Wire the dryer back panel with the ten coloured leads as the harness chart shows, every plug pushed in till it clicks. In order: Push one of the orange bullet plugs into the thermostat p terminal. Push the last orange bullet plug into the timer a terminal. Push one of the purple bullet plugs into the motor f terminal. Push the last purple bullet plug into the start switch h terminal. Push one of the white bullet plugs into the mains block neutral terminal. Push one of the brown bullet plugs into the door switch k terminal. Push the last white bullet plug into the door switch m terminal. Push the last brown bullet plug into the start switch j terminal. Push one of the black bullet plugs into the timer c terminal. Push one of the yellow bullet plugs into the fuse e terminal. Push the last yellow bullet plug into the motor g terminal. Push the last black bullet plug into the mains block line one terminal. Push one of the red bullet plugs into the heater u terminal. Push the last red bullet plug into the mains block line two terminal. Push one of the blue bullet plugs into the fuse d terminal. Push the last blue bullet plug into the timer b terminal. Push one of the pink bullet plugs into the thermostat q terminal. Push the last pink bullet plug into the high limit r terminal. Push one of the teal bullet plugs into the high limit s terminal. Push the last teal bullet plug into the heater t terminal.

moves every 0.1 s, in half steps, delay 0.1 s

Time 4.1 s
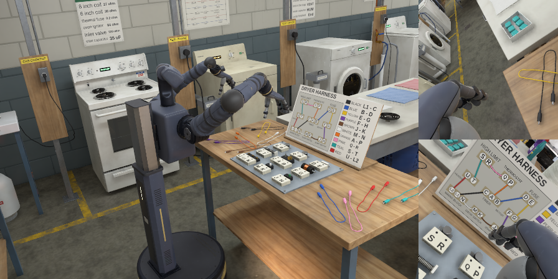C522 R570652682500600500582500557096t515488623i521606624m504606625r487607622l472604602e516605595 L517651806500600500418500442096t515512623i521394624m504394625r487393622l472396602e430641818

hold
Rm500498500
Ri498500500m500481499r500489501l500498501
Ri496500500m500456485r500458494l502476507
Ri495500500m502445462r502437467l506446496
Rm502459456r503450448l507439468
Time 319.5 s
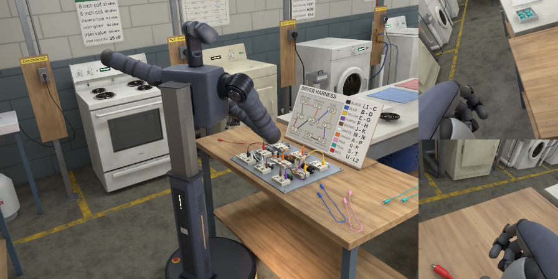C522 R512698757466592520550500587014t518527606i517568607m507544574r490540566l479539560e562676663 L432649792524594475427500431014t517473606i517433608m506456574r490460566l478461560e362572728

R482562506514516522500
R487554507509510513500
R492532503505504506500
R497510500e502498496
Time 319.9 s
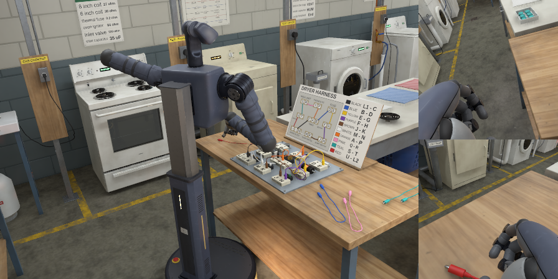C522 R508709759457586529557501582014t517527606i517568607m507544574r490540566l479539560e556681656 L432649792524594475428500431014t517473606i517433608m506456574r490460566l478461560e362572728

hold
hold
R497502502
R482516516502502499500
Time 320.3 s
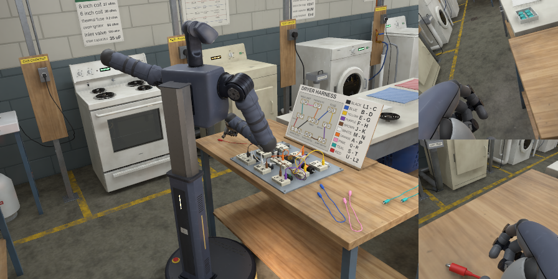C522 R508709759457586529557500582014t518527606i517568607m507544574r490540566l479539560e557680656 L432649792524594475428500431014t517473606i517433608m506456574r490460566l478461560e362572728

R464532526
R463546527499502498500
R471550521
R483534510
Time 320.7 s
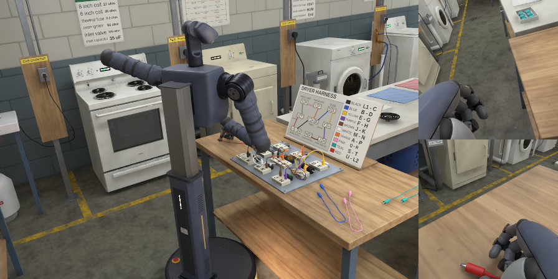C522 R501718764458586529558500582014t518527606i517568607m507544574r490540566l479539560e548682660 L432649792524594475428500431014t517473606i517433608m506456574r490460566l478461560e362572728

hold
hold
Rt500504500i501496500
hold
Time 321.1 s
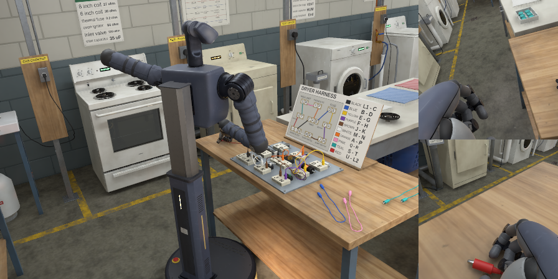C522 R500719765458586530558500581013t518528606i517567607m507544574r490540566l479539560e547683660 L432649792524594475428500431014t517473606i517433608m506456574r490460566l478461560e362572728

Ri500496500
Rt499502500i500496500
Rt499502500i500496500
Ri500496500
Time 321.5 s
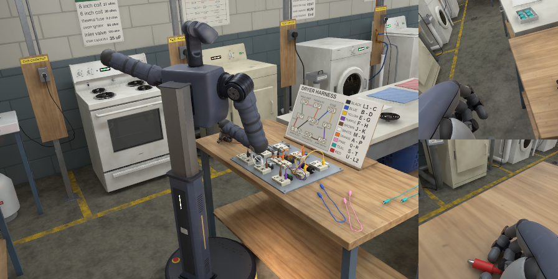C522 R500719765459586530558500581006t518532606i518561607m507544574r490540566l479539560e547683660 L432649792524594475428500431014t517473606i517433608m506456574r490460566l478461560e362572728

Rt499503501i500496501
Ri501496501
Rt500503500i501495500
Rt500500499i500499499
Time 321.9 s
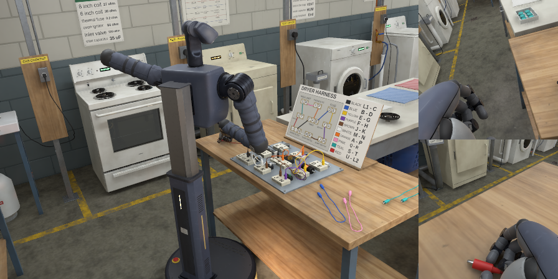C522 R500719764458586530558500581002t518534607i519557609m507544574r490540566l479539560e547683660 L432649792524594475428500431014t517473606i517433608m506456574r490460566l478461560e362572728

Rt500503498i500496497m500500498r500501498l500500498
Rt500506497i501494496m500500497r500500497
Rt500508496i501493496m500500497l500500497
Rt500508497i501492497m500500497r500500497
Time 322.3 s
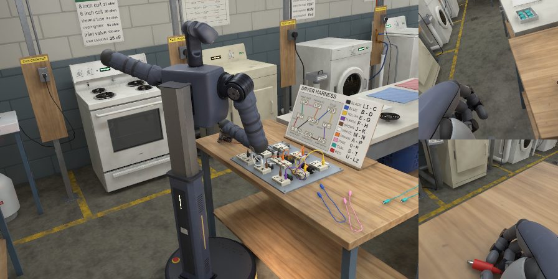C522 R500719765459586530558500581001t518534605i519556607m507544571r490540564l479539558e547683660 L432649792524594475427500431014t517473606i517433608m506456574r490460566l478461560e362572728

Rt500505498i501495498m500500497r500500497l501500498
Rt500503499i500497499m500500497r500500497l501501498
Rt500504498i501496498m500500497r500500497l501501498
Rt500506497i501494497m500500497r500500497l500500498e511496505
